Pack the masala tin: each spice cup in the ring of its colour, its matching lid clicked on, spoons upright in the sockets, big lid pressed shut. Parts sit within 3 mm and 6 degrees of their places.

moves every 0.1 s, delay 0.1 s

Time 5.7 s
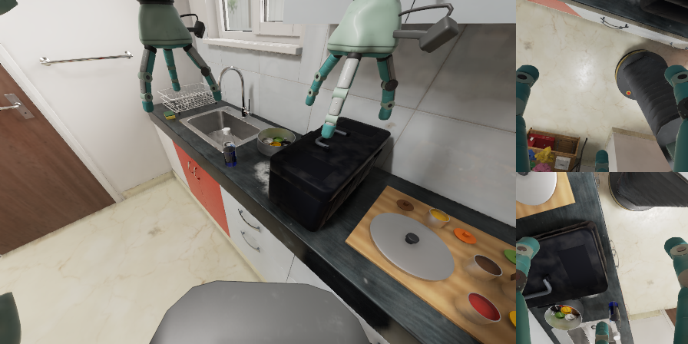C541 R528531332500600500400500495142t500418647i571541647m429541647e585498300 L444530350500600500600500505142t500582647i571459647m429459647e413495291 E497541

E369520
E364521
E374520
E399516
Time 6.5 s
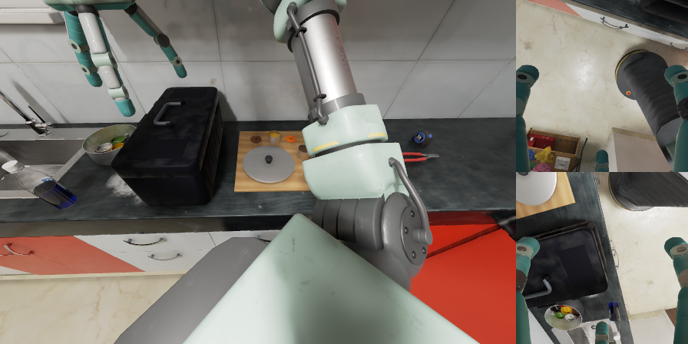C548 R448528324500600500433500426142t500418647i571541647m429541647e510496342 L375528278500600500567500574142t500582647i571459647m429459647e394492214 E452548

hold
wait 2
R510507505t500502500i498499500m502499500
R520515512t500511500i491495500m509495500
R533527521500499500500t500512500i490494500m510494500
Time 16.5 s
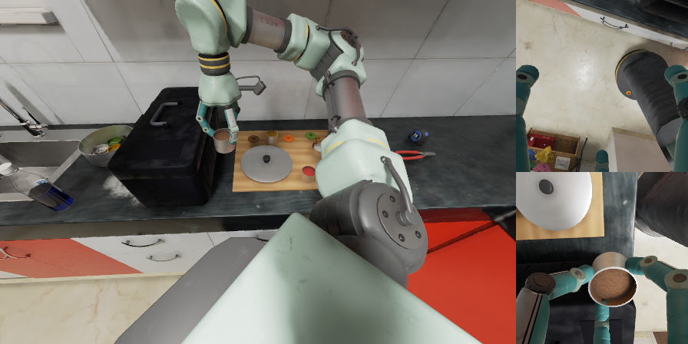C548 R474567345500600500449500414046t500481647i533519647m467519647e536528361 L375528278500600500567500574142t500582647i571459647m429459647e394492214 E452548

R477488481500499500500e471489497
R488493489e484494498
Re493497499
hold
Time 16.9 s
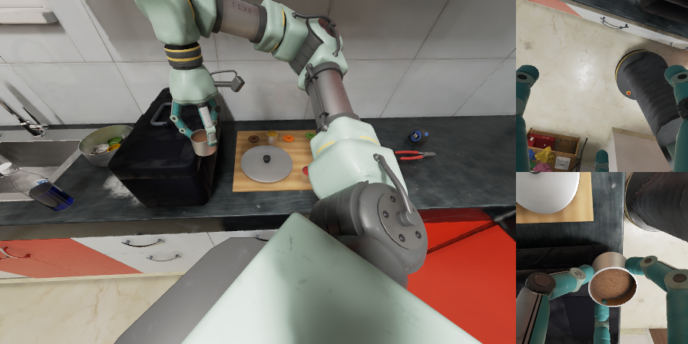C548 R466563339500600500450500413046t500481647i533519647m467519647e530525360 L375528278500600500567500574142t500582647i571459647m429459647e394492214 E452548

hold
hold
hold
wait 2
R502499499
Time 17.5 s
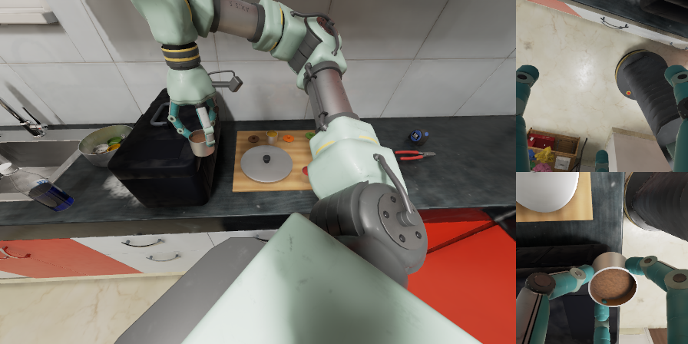C548 R466563339500600500450500413046t500481647i533519647m467519647e529525360 L375528278500600500567500574142t500582647i571459647m429459647e394492214 E452548

hold
hold
hold
hold
B501501500
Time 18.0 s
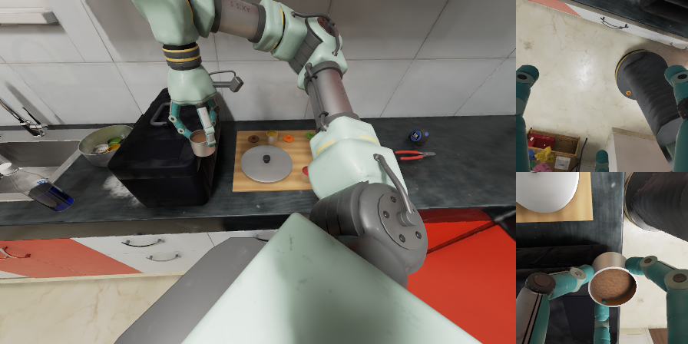C548 R466563339500600500450500413046t500481647i533519647m467519647e530525360 L375528278500600500567500574142t500582647i571459647m429459647e394492214 E452548

B505504500
B511508499
B517513499
B522518499
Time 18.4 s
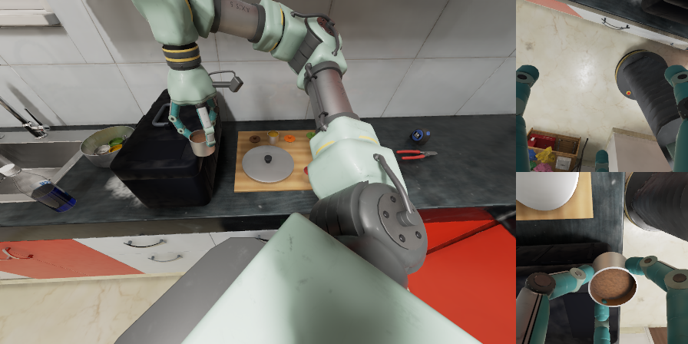C548 R465563339500600500450500413046t500481647i533519647m467519647e528525360 L374528278500600500567500574142t500582647i571459647m429459647e392493214 E452548

B528523499
B533526498
B537529498
B541533498
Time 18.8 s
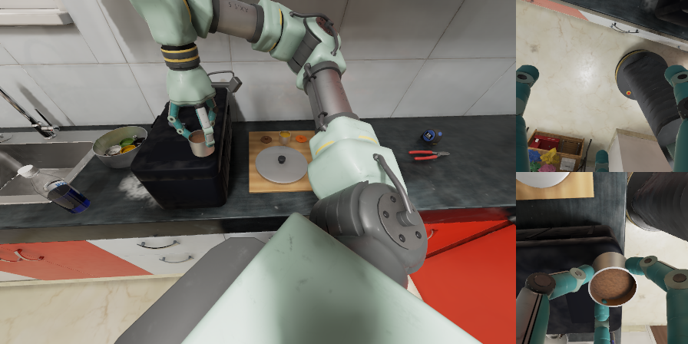C548 R466563339500600500450500413046t500481647i533519647m467519647e529525360 L374528278500600500567500574142t500582647i571459647m429459647e393493214 E452548

R501498499 B545536497
B548538497
B551540497
B554543497
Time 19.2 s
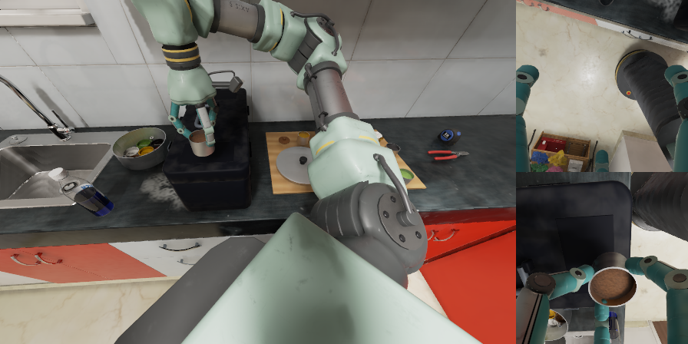C548 R466563339500600500450500413046t500481647i533519647m467519647e529525360 L374528278500600500567500574142t500582647i571459647m429459647e393493214 E452548

B555544497
B556544497
B556544497
B555544497
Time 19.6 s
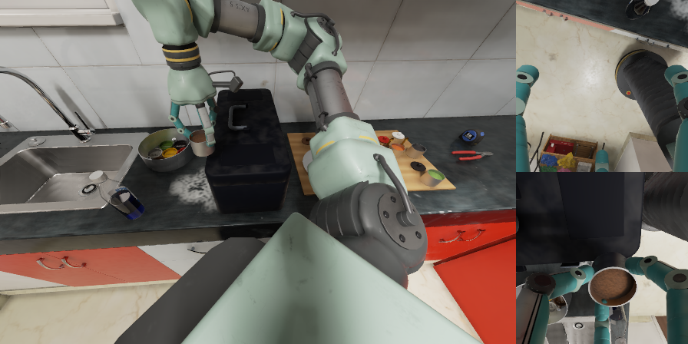C548 R466563339500600500450500413046t500481647i533519647m467519647e530525360 L375528278500600500567500574142t500582647i571459647m429459647e394492214 E452548

B554544497
B553542497
B551540497
B548538498
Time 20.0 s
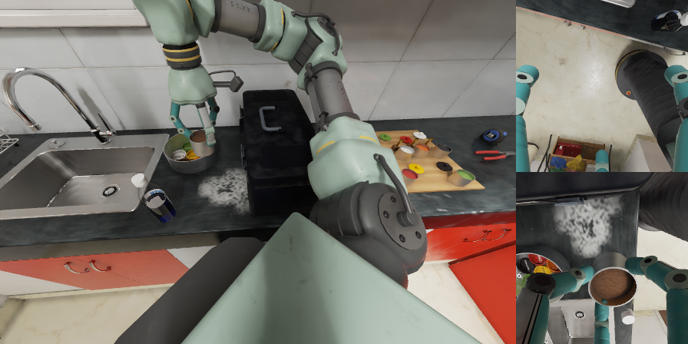C548 R466563339500600500450500413046t500481647i533519647m467519647e530525360 L375528278500600500567500574142t500582647i571459647m429459647e394492214 E452548

B545536498
B542533498
B537530498
B532526498
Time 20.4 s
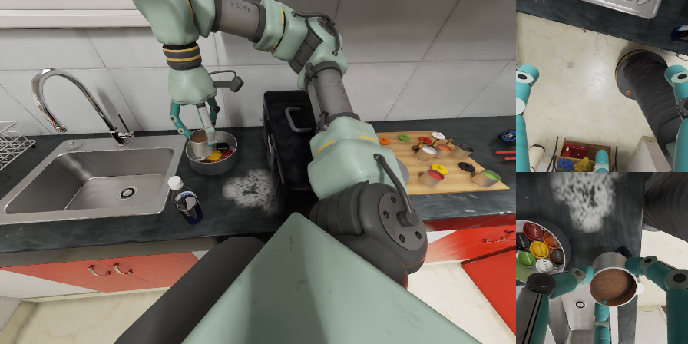C548 R466563339501600500450500413046t500481647i533519647m467519647e531525360 L375528278500600500567500574142t500582647i571459647m429459647e395492213 E452548

B527521498
B522517499
B517513499
B511509499
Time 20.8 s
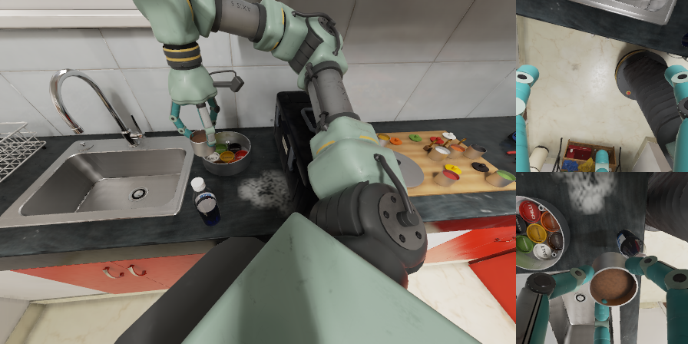C548 R467563339501600500450500413046t500481647i533519647m467519647e531525360 L375528278500600500567500574142t500582647i571459647m429459647e395492213 E452548

hold
hold
hold
hold
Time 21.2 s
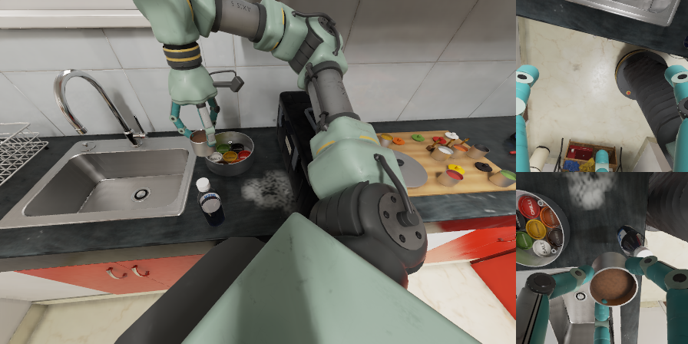C548 R466563339500600500450500413046t500481647i533519647m467519647e530525360 L375528278500600500567500574142t500582647i571459647m429459647e394492213 E452548

hold
hold
hold
hold
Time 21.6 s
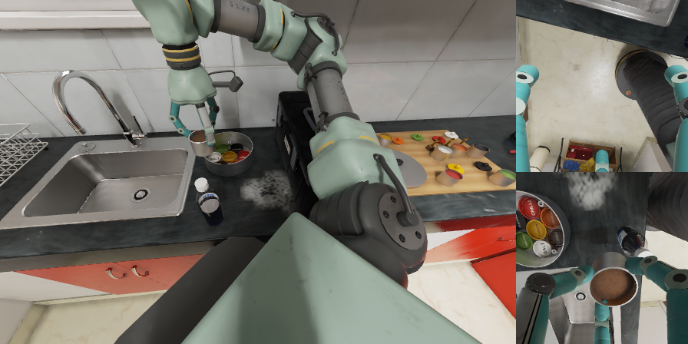C548 R466563339500600500450500413046t500481647i533519647m467519647e530525360 L375528278500600500567500574142t500582647i571459647m429459647e394492214 E452548

hold
hold
hold
hold
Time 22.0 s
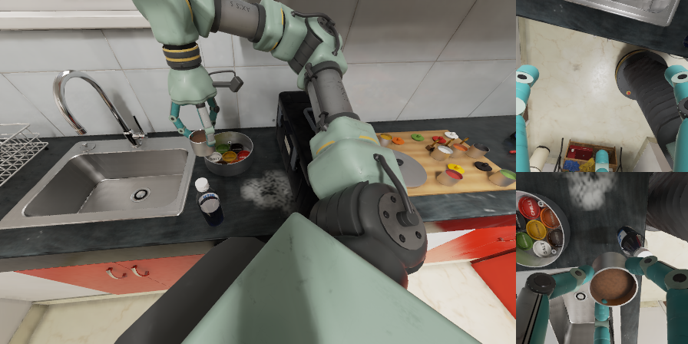C548 R466563339500600500450500413046t500481647i533519647m467519647e529525360 L375528278500600500567500574142t500582647i571459647m429459647e394492214 E452548

hold
R500511506500499500500
R499524514
R498540526500498500500
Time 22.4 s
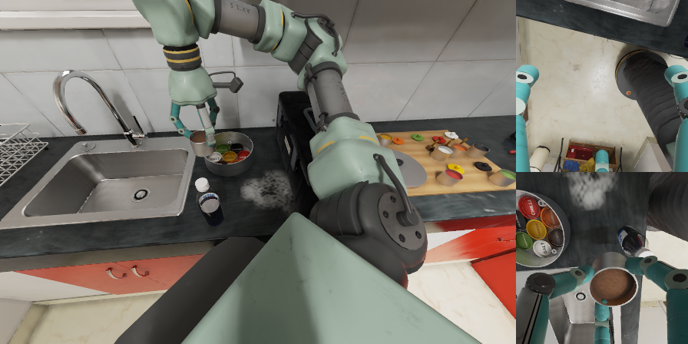C548 R466566341500600500451500413046t500481647i533519647m467519647e530527361 L375528278500600500567500574142t500582647i571459647m429459647e394492214 E452548

R497550536500497500500
R496554545500497500500
R495553552500496501500
R495548558501496501500
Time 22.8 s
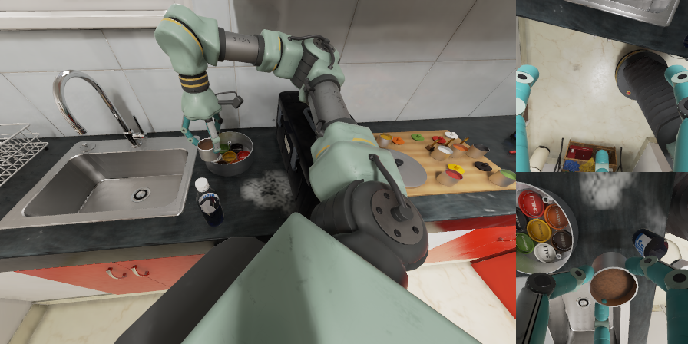C548 R464582353500600499454499411046t500481647i533519647m467519647e533536363 L375528278500600500567500574142t500582647i571459647m429459647e394492214 E452548

R495542563501496501500
R494538565501496500500
R495536564501497500500
R495534550
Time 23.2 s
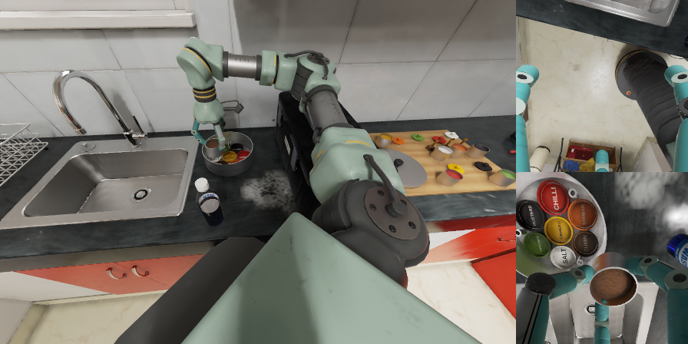C548 R462595373500600499457499410046t500481647i533519647m467519647e532542364 L375528278500600500567500574142t500582647i571459647m429459647e394492213 E452548

R497530534501498500500
R498521517
R500511507
hold
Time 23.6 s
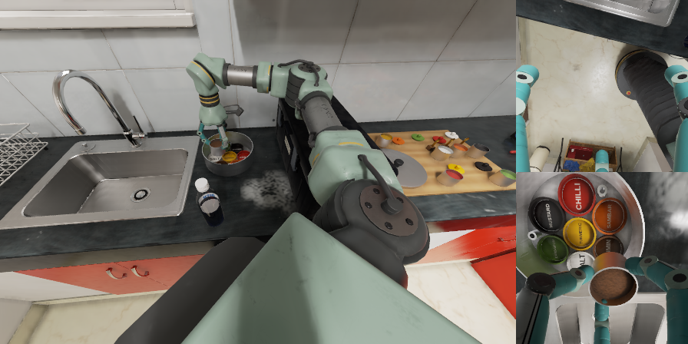C548 R462604382500600499459500409046t500481647i533519647m467519647e530546364 L375528278500600500567500574142t500582647i571459647m429459647e394492213 E452548

hold
hold
hold
R499509496
R499520494
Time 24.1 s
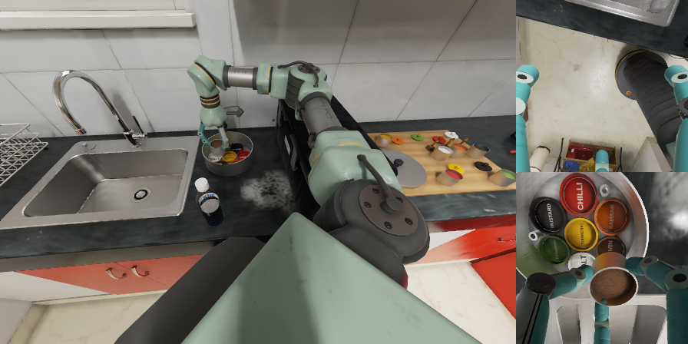C548 R462604383500600500459500409046t500481647i533519647m467519647e530547364 L375528278500600500567500574142t500582647i571459647m429459647e394492213 E452548

R499535494
R499542496
R500541497
R500534498
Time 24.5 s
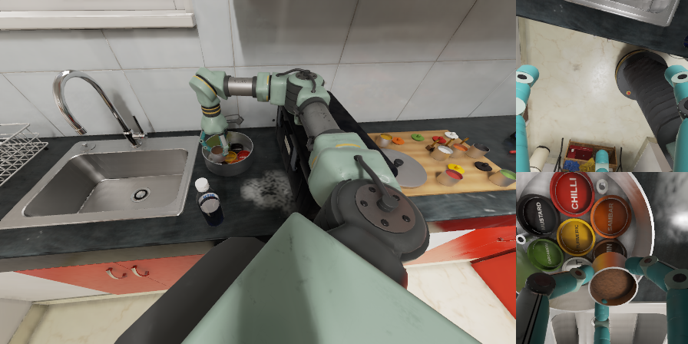C548 R461615381500600500459500409046t500481647i533519647m467519647e530553364 L375528278500600500567500574142t500582647i571459647m429459647e394492213 E452548

R501526498
R501520498
R500512498
hold
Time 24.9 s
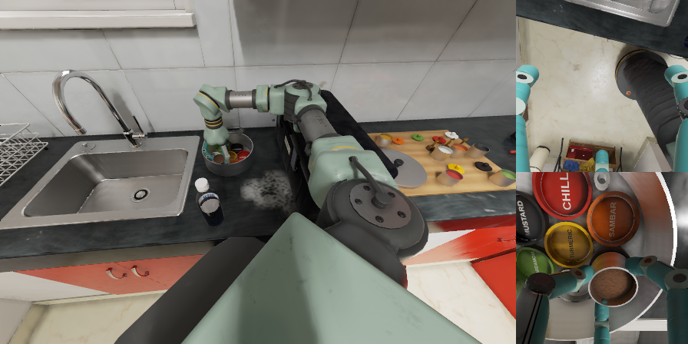C548 R461624381500600500459500409046t500481647i533519647m467519647e530557364 L375528278500600500567500574142t500582647i571459647m429459647e394492213 E452548

R500501499
hold
hold
Rt500489500i506504500m494504500
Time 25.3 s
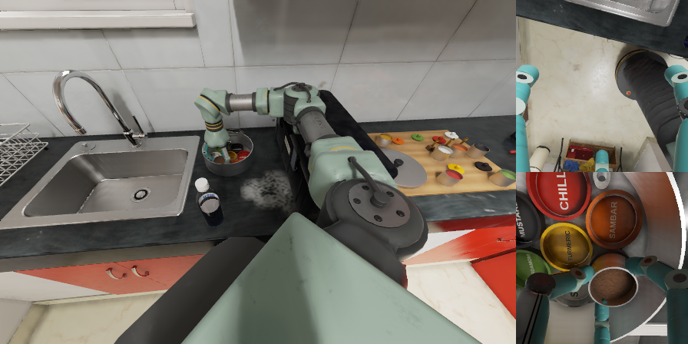C548 R461625381500600500459500409046t500481647i533519647m468519647e530558364 L375528278500600500567500574142t500582647i571459647m429459647e394492213 E452548

Rt500490499i511506500m489506500
Rt500492498i511506500m489507500
Rt500495500i506503500m490506500
Rt500499501i500501500m492505499
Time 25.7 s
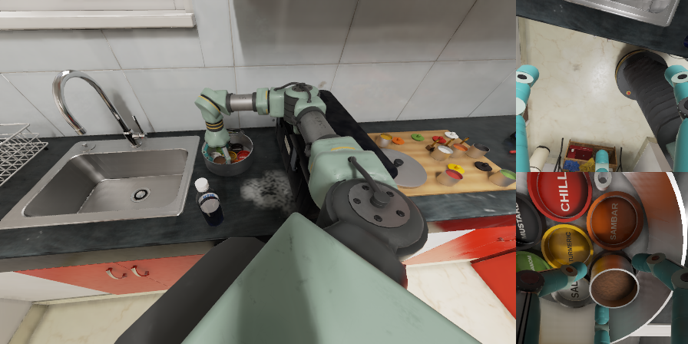C548 R461625382500600500459500409066t500471645i541523647m460523647e530558364 L375528278500600500567500574142t500582647i571459647m429459647e394492213 E452548

Ri496498499m496502499
Rt500502501i492496500m502499500
Rt500501500i496498500m507497500
Ri499499500m512495500
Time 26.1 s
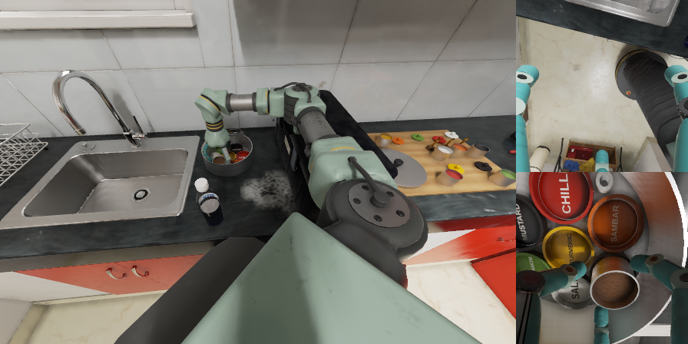C548 R461625381500600500459500409061t500472647i536521646m460523646e530558364 L375528278500600500567500574142t500582647i571459647m429459647e394492213 E452548

Rm512495500
Ri501501500m503499500
Ri501501500m497501500
Rm492504500
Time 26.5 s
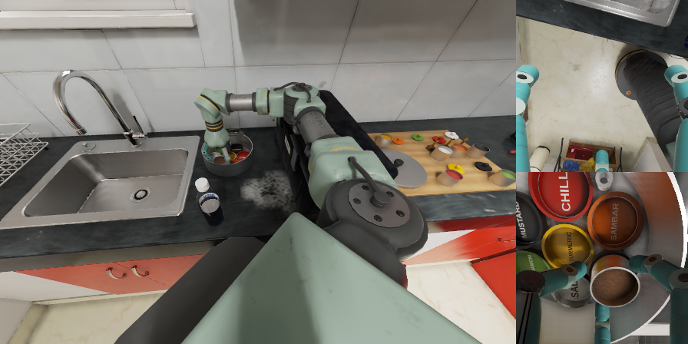C548 R461625381500600500459500409057t500472647i537521646m466520647e530558364 L375528278500600500567500574142t500582647i571459647m429459647e394492213 E452548

Rm492504500
R500496498m497501500
R500486498m501499500
R500473498m504498500
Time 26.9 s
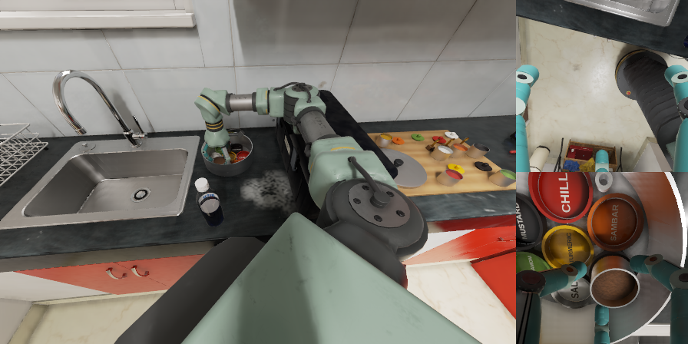C548 R461624381500600500459500409062t500472647i537521646m461522647e530557364 L375528278500600500567500574142t500582647i571459647m429459647e394492213 E452548

R501457496m502499500
R503445490
R507443477500499500500
R511446464500497500500
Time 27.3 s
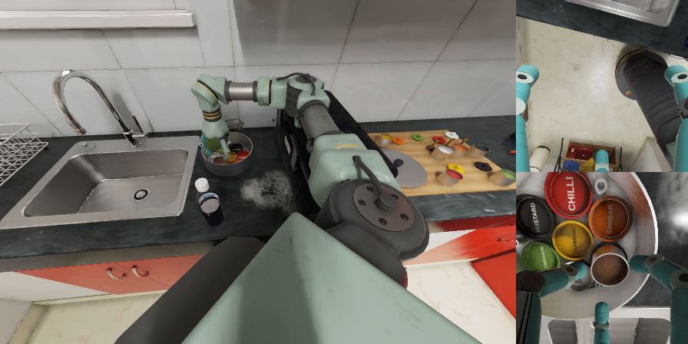C548 R462610379500600500459500409060t500472647i537521646m463521647e531550364 L375528278500600500567500574142t500582647i571459647m429459647e394492213 E452548

R515452453500496500500
R516456447500496500500
R517458445500496500500
R517458445500496500500
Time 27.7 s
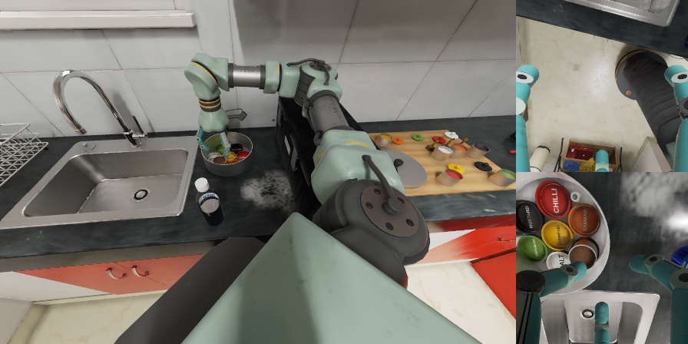C548 R466596364499600500463500407060t500472647i537521646m463521647e537543364 L375528278500600500567500574142t500582647i571459647m429459647e394492214 E452548

R517456446500496499500
R517454447499496499500
R516452449499496499500
R515453453499496499500
